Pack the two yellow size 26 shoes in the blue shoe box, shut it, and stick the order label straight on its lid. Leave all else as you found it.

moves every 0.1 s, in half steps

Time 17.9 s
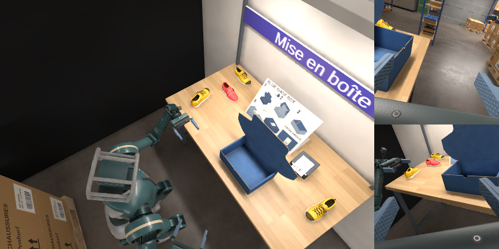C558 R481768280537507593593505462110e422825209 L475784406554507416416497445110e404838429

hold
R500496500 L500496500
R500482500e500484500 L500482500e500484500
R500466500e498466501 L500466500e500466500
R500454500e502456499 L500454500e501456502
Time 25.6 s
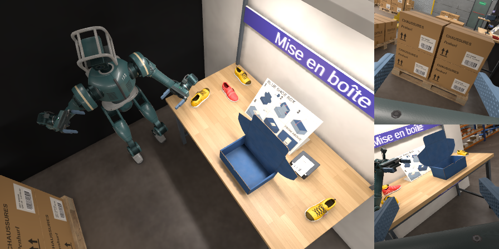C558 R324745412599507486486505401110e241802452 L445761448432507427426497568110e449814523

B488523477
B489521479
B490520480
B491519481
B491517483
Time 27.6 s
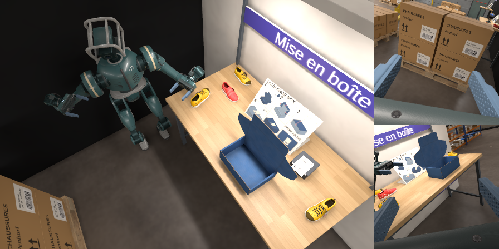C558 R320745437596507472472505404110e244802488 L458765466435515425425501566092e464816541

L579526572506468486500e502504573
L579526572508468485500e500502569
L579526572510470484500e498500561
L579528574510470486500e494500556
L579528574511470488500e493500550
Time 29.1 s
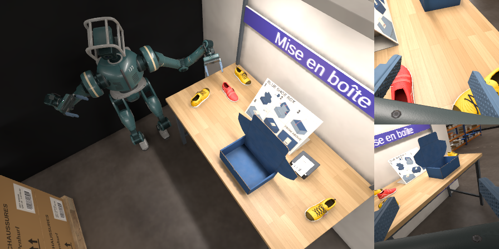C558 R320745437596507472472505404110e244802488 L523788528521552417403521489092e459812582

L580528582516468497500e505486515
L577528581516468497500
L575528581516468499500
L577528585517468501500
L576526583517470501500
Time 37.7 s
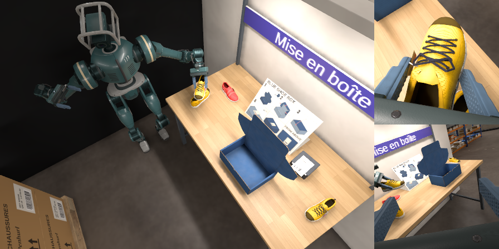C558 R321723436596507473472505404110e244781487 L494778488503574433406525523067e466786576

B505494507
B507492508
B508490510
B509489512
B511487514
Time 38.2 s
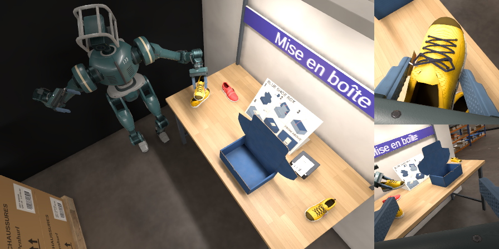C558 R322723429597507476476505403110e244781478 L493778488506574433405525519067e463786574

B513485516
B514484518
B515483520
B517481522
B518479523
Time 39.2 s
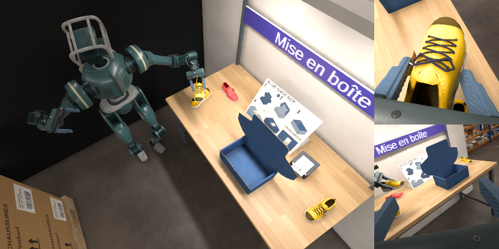C558 R332723397600507493493505400110e247781431 L491778484517574435403525503067e446786564

B526471532
B526470534
B527469535
B529469536
B530468537
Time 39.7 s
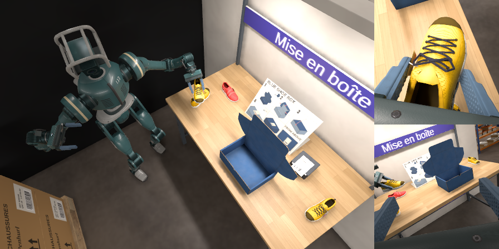C558 R344723375600507506506505400110e255781397 L490778481526574438404525490067e435786555

B530467538
B531465539
B532465539
B532464540
B533464541
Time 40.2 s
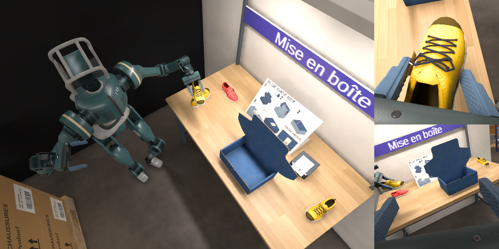C558 R361723350598507521521505402110e269781359 L489778478535574442406525476067e423786542

B533463542
B534462543
B534462543
B535462543
B536461544
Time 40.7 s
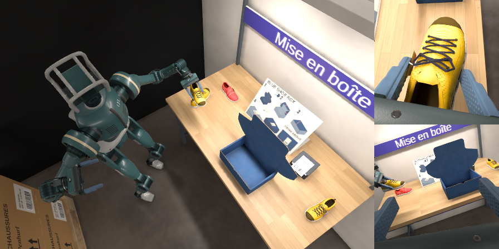C558 R383723327593507537536505407110e291781321 L488778474544574449411525461067e413786526

B535461544
B535461544
B536461544
B536461545
B536461545
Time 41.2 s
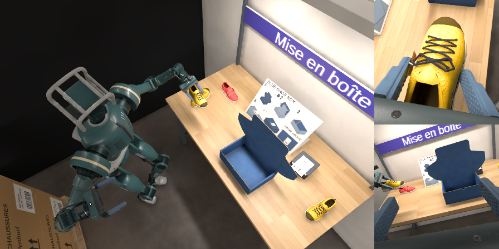C558 R410723307585507552552505414110e320781285 L489778470552574457419525446067e406786509

B536461544
B535462544
B535462544
B534462543
B534462542
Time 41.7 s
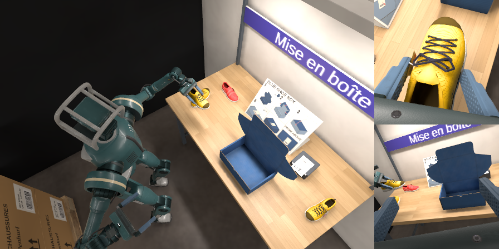C558 R439723292575507566565505424110e355781256 L490778466558574466430525433067e401786490

B534463542
B534463542
B533464541
B532464540
B531466539
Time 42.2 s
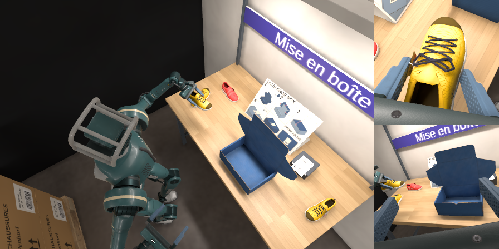C558 R469723282564507577576505436110e392781233 L491778462563574476441525423067e400786472

B530466538
B530467538
B529468537
B528469535
B527470534
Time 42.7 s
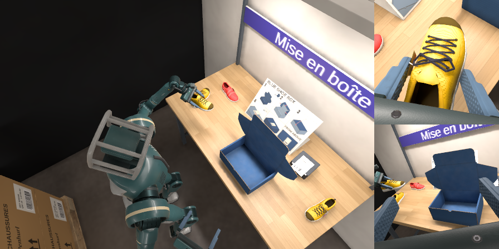C558 R497723278552507585585505447110e427781219 L493778459566574485453525415067e401786456

B526471532
B525472532
B524473530
B522474529
B521475527
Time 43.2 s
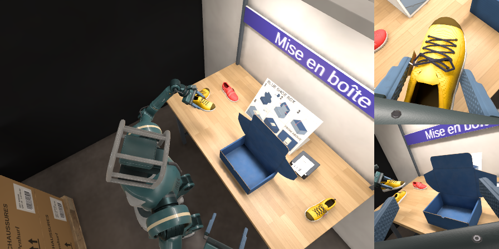C558 R520723278542507591591505458110e458781210 L495778457567574493463525410067e404786443

B520477525
B519479524
B517481522
B516482520
B515483519
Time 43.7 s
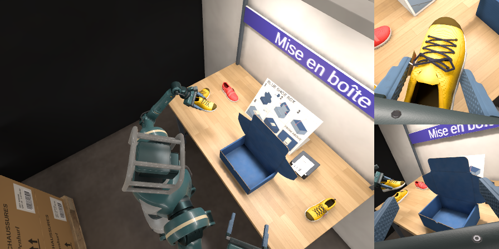C558 R537723279534507594594505466110e482781206 L496778455567574499471525407067e407786433

B513485517
B512486515
B511488513
B509489512
B507491510
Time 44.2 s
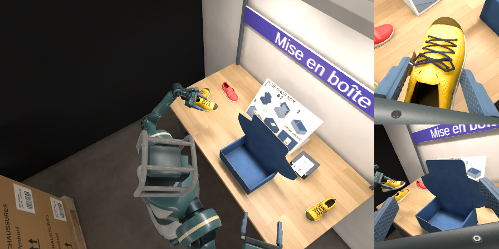C558 R549723281528507596596505471110e497781205 L498778455567574503476525406067e410786428

B506493508
B505495506
B503496504
hold
hold
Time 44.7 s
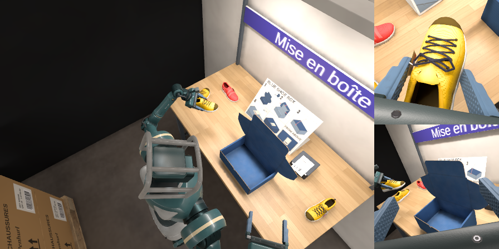C558 R552723281526507596596505473110e502781205 L498778454567574504478525406067e411786425

hold
hold
hold
hold
R517522501496504501482 L517504480500506500500
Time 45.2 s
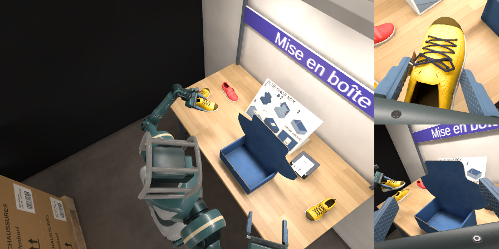C558 R552724281527507596596505473110e502781205 L498778454567574504478525406067e411786425

R537546503490508503500 L535508458500512500500
R552564505487512504500 L552510438500516500500
R563578506485516505500 L560512425498520501500
R567582506483518505500 L564514422498522501500e541506510
R567584506483518505500 L566514421499522498500e550510507
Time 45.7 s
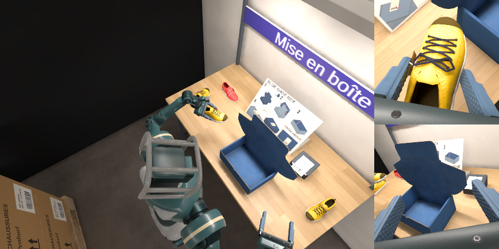C558 R568744283538521590592504460092e498781204 L514782435566575492462524411067e418786428

R568584508485518505500 L565514419499522498500e556512506
R569584508485520507500e503472484 L565514419498522501500e562512504
R568582508485520507500 L565514419498522501500e568512498
R568582508485520507500 L564514422498522501500e571516493
R568582508488522508500 L564514422500522500500
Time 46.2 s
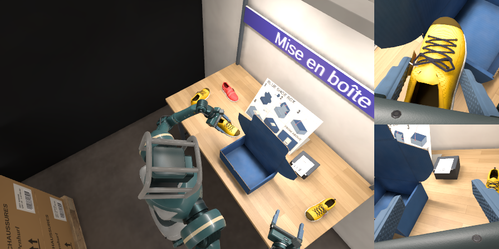C558 R586767286551536578583503444092e501773200 L531786413562575477444523420067e435789428

R568582510488522508500 L566514421500522500500
R568582510488522508500 L565512419497522499500
R570580510488522510500 L563514420497520499500
R571576512488522510500 L562514422500520500500e576510468
R571572514488520510500 L562514424500522500500
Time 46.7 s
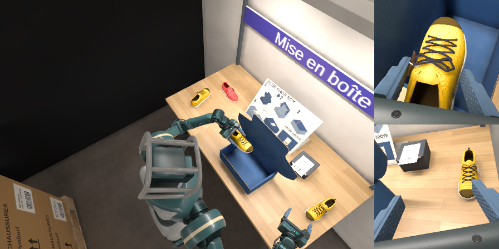C558 R605789289561549562570502429092e517764200 L549790392556575465429522433067e456792423

R560556511490516509500 L550510438498518501500
R548538506492514509500e562460518 L536508453498512501500
R541530504494512506500 L528506462500510500500
R542528502494512506500e535514525 L531506463500510500500
R552524505492512509500e529562539 L535510458500512500500
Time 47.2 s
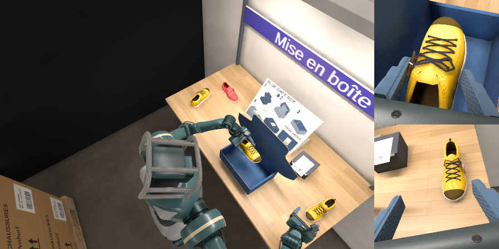C558 R618800290564558551561501421092e532759205 L559792379551575458421521442067e468791417

R559522513491510511500e535586558 L540514452500514500500
R562518516490508514500e542576569 L540518452500512500500
R574514521488510516500 L531528463500510500500
R584510526486510517500 L518538476
R570518529489506512500 L507530489497502499500
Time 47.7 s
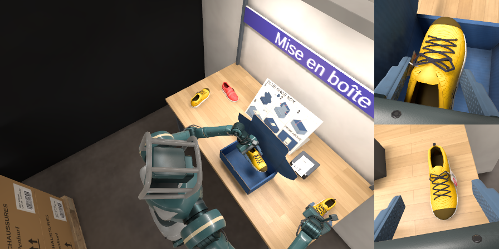C558 R637805297558571539555500416092e546776226 L567800369547575453416521450067e476792411

R546528521494502506500
R523524507 L500498500500500500500
hold
hold
R500500500
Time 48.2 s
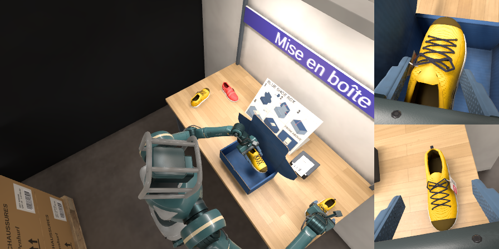C558 R641809299557573537555500416092e550778234 L567801369547575453416521450067e476792410

L500502500
R508510506500502500500 L501516502
R518522511500504500500 L501534502
R525534520500506500500 L504554505
R530542522502506499500 L506566505e483522484
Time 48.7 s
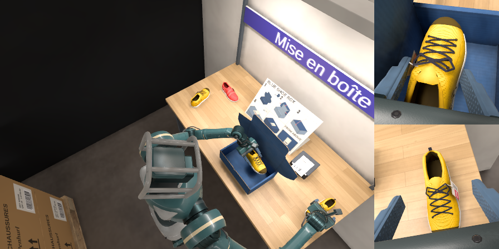C558 R645815302558573535552500415092e552780239 L568810370547575453416521450067e474794409

R530550522502504499500 L506570505
R527552519500504500500 L508568504
R520550517 L508560506
R517544514 L506550506
R511540509 L506538505
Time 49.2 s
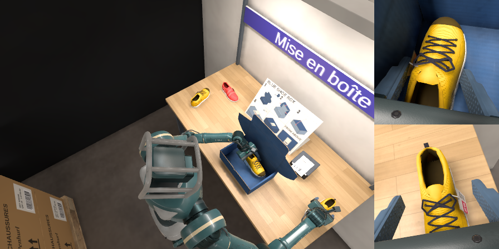C558 R651828307559573534550500414092e554783250 L570826371547575453416521450067e471798406

R511534507 L505534503
R508526506 L503528503
R506520505 L503522501
R500514500 L502512499
L500504500
